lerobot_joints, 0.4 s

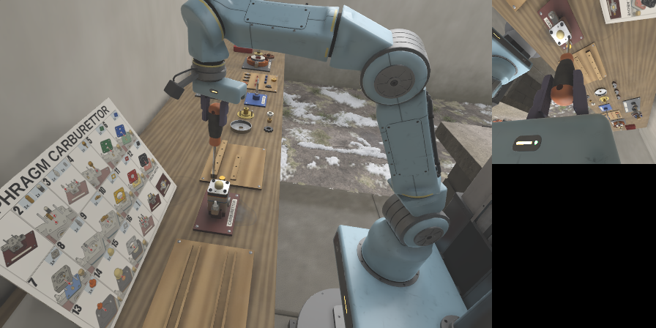R joints -13 24 -24 68 -25 108 64, 581 -13 279, 1 0 -100, 96 -29 1, 31. Torso joints 432. Camera 450 539 579, 5 -80 -60, -99 -13 8
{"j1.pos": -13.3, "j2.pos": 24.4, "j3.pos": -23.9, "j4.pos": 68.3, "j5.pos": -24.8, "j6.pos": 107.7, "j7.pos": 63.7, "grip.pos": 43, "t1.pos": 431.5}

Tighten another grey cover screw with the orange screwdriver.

{"j1.pos": -8.1, "j2.pos": 22.8, "j3.pos": -12.8, "j4.pos": 69.4, "j5.pos": -29.0, "j6.pos": 106.8, "j7.pos": 18.8, "grip.pos": 31, "t1.pos": 431.6}
